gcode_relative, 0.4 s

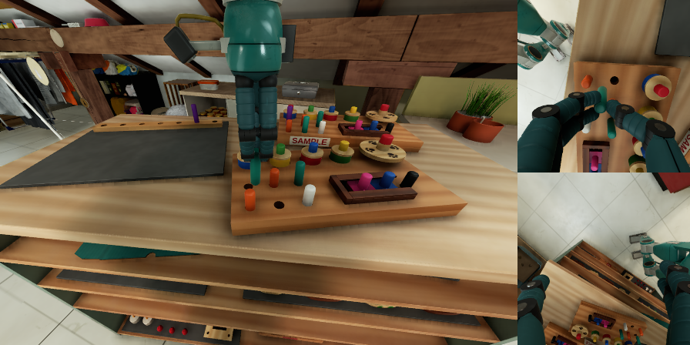R 360 -295 335, 0 0 -100, -98 21 0, 126, tips 0 -75 146, 12 74 147, -12 74 147. L 320 227 120, 0 0 -100, 62 79 0, 6, tips 0 11 146, 12 -11 146, -12 -13 147. Base. Head 46 36. Camera 169 63 238, 56 58 -59, 72 -70 0

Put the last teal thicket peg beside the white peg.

T2 G91 G1 X6.9 Y-35.0 Z-16.6 A0.0 B0.0 C0.0 S0.0
